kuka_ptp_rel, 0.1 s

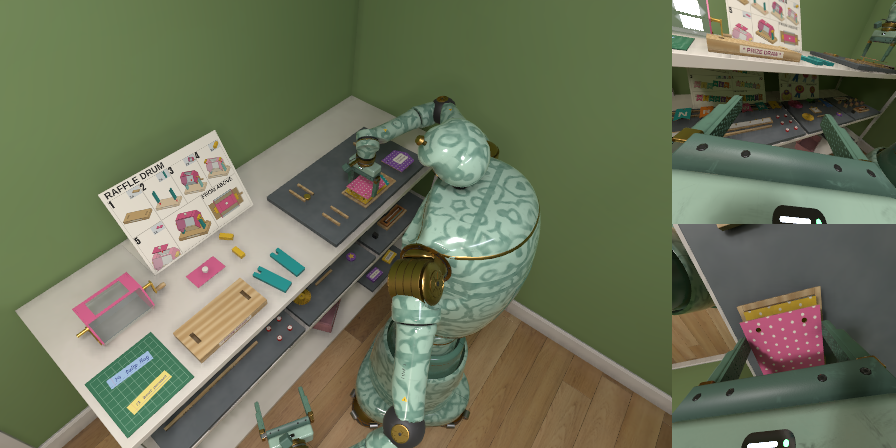R joints 88 58 -95 116 -130 96 -49, 430 -262 64, -1 0 -100, 98 -19 -1, 99. L joints -25 43 22 61 -58 98 -156, 282 505 -25, 77 -64 -7, -64 -77 -4, 110. Torso joints 304. Base. Camera 10 786 1132, 29 -59 -75, -87 -49 4

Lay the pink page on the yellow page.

R: PTP_REL {A1 -0.26, A2 -0.43, A3 -0.03, A4 -0.17, A5 -0.18, A6 -0.17, A7 0.37}
R: GRIP(91.3)
